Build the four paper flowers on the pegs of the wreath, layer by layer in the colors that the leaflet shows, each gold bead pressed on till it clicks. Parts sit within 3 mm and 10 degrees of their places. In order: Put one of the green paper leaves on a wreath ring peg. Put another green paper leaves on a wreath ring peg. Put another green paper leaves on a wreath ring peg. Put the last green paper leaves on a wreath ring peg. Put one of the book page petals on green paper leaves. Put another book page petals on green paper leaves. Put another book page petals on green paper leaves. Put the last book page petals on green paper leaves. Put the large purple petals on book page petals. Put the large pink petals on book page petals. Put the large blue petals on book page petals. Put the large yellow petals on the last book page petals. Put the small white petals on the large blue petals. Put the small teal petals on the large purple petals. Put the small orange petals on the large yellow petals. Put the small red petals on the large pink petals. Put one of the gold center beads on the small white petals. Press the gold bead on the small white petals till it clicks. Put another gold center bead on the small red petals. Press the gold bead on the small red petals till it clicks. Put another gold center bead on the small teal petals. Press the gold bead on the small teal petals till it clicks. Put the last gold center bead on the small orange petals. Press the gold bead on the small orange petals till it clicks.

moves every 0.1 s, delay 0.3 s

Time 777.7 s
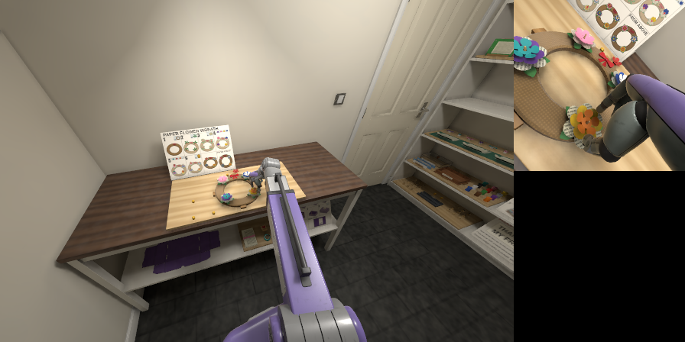C539 R495665419500600494447506584020t515520622i516574623m507537586r491531578l482532570e516616376

R476496543502506500500
R473501548502507500500
R472503549503507500500
R472503548503506500500
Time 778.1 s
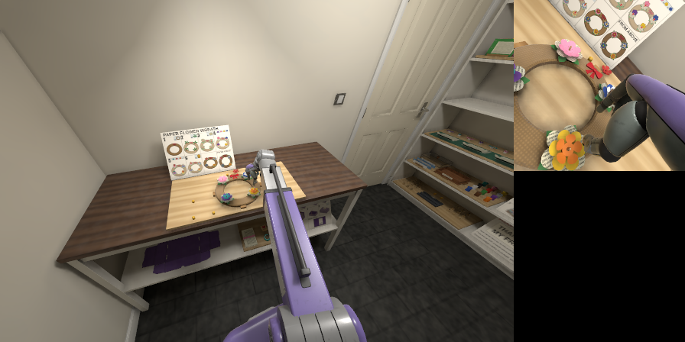C539 R491658434500600494451505587020t515520622i516574623m507537586r491531578l482532570e512609389

R473503547503506500500
R473505547503507500500
R474508546503507500500
R477512540502506501500
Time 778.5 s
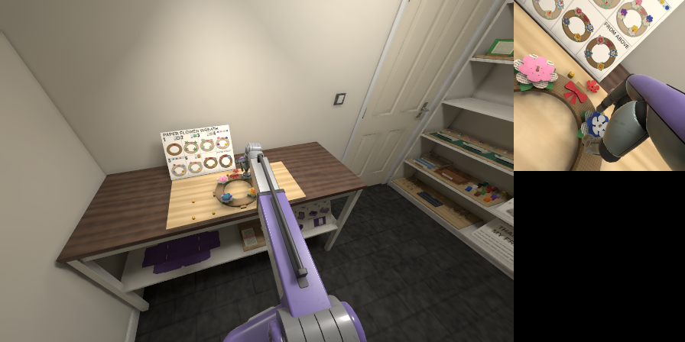C539 R477662452501600497460503592020t515520622i516574623m507537586r491531578l482532570e496614405

R481516533502505501500
R488517522
R494514511502502500500
R499508503
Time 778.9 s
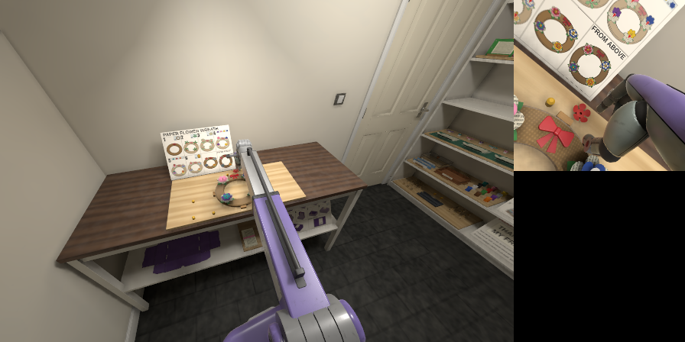C539 R467667469500600499468501595020t515520622i516574623m507537586r491531578l482532570e486618421

R500503500
hold
hold
hold
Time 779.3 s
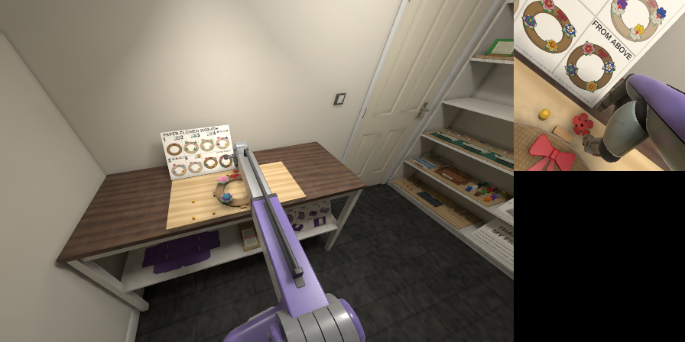C539 R465672473500600500470500595020t515520622i516574623m507537586r491531578l482532570e484622423

R501505499
R501511499500499500500
R500513499
R501511499
R501509499
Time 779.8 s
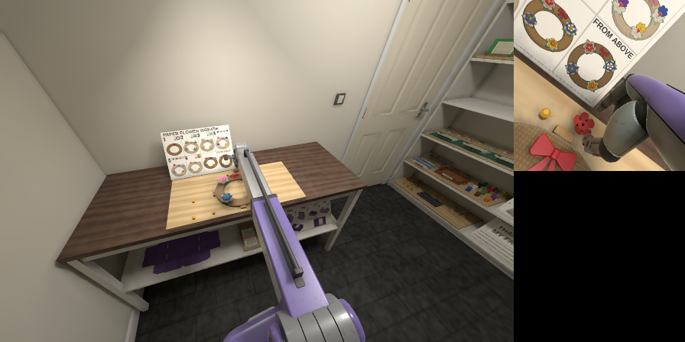C539 R465674473500600500469500595020t515520622i516574623m507537586r491531578l482532570e484624423

R501507500
hold
hold
hold
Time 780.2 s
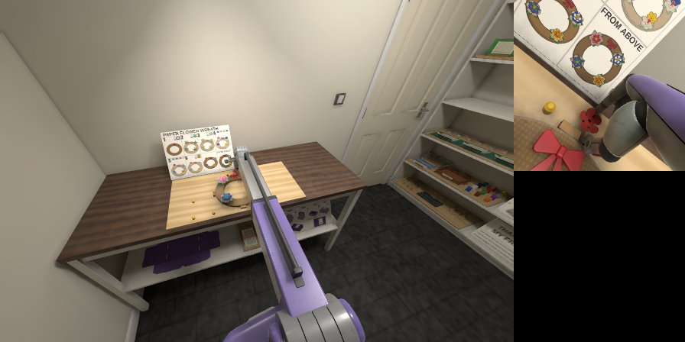C539 R465678473500600500469500595020t515521622i516574623m507537586r491531578l482532570e484628423

Rt500504500i500499500
Rt500505500i500498500
Rt500505500
Rt500505500i500498500
Rt500504500i500498500
Rt500504500i500498500
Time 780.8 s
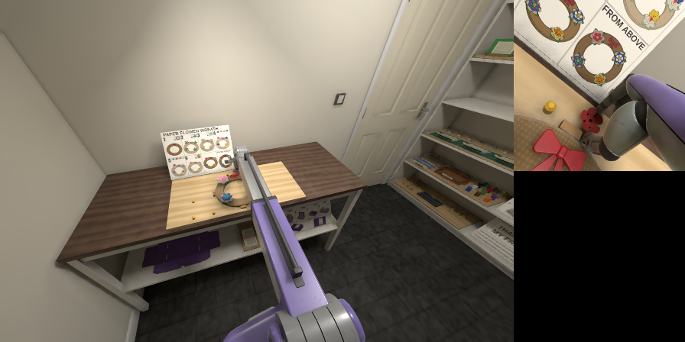C539 R465678473500600500469500595016t515524622i516573623m507537586r491531578l482532570e484628423

Rt500505500i499498500
Rt500505500
Rt500502499i500502500
Rt500501499i500501500m500499499r500500499l501500500
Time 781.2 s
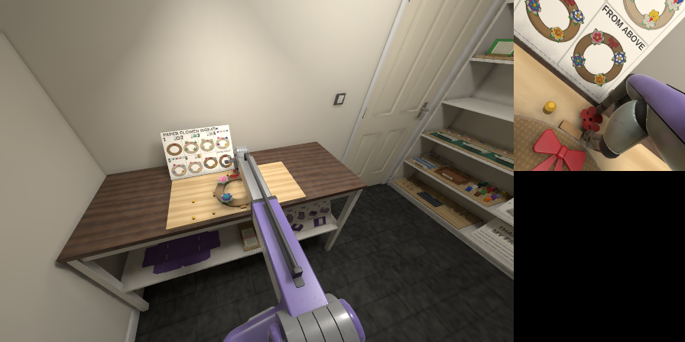C539 R465678473500600500469500595012t515527622i515571623m507537586r491531578l482532570e484628423

Rt500502499i501499500m500499498r500500498l501500499
Ri500498500
hold
hold
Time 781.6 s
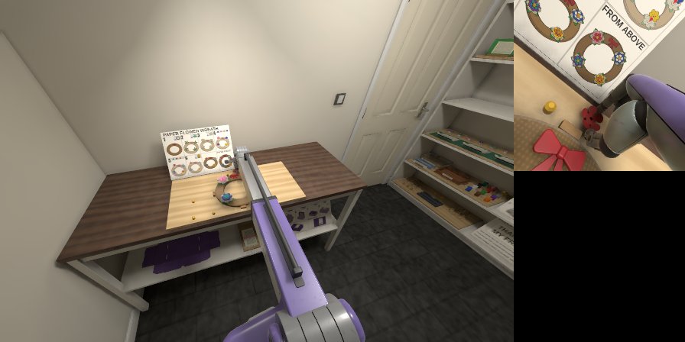C539 R465679473500600500469500595011t515528622i515572623m507536586r491531577l482532569e484628423

Rt500502500r500499498
hold
hold
Rr500500499
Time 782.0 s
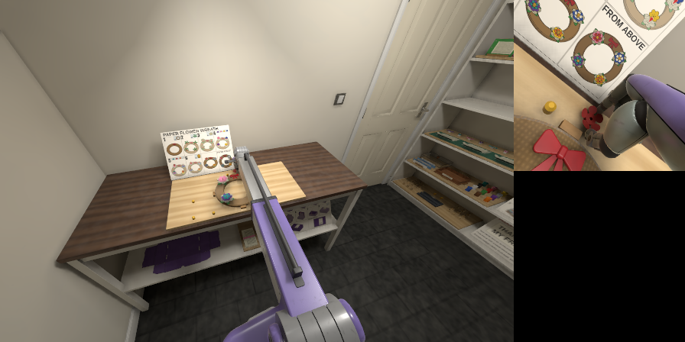C539 R465679473500600500469500595010t515528622i515572623m507536585r492531576l482532568e484628423

hold
hold
R501494499
R500486498
R498475494500502500500
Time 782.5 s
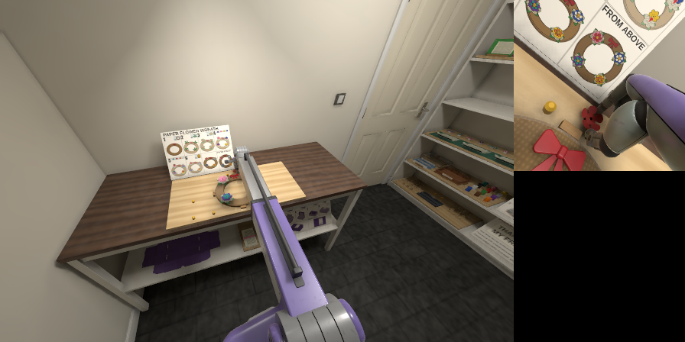C539 R465678473500600500469500595010t515529622i515572623m507536585r492531576l482532568e484628423

R495469487500504500500
R488470474500508500500
R481476462500512500500
R476479455500514500500m500500499
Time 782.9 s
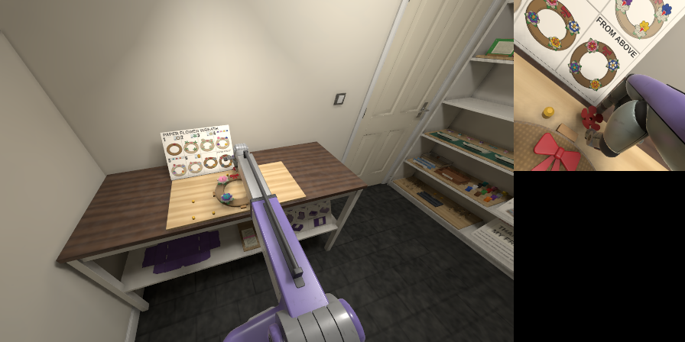C539 R464670470500600500471500596010t515529622i515572623m507536585r492531576l482532568e483621420

R477481455500514500500
R478483459500513500500
R481485464500512500500
R486490473499509500500
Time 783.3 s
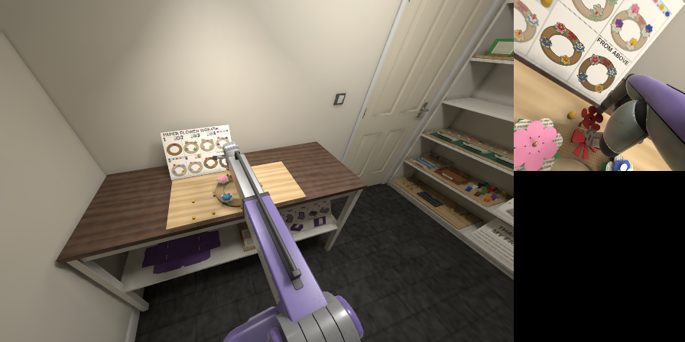C539 R455661454500600501489499599010t515529622i515572623m507536584r492531576l482532568e472613403

R492493483499505500500
R497496491
hold
hold
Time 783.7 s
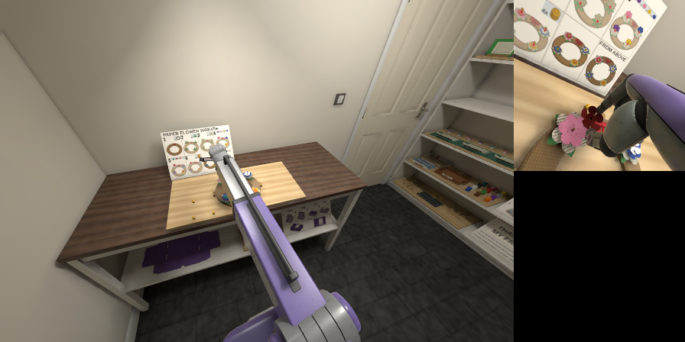C539 R449657443500600500502500600010t515529622i515572623m507536584r492531576l482532568e464610393

hold
R501504500500500501500
R501509500
R502515500501500502500
R502518499
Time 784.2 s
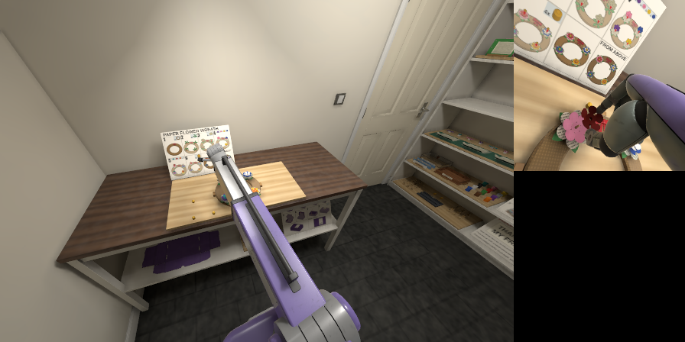C539 R449657442500600500502500600010t515529622i515572623m507536584r492531576l482532568e464610392

R502516499
R501509500500499501500
R501505500
R502503499
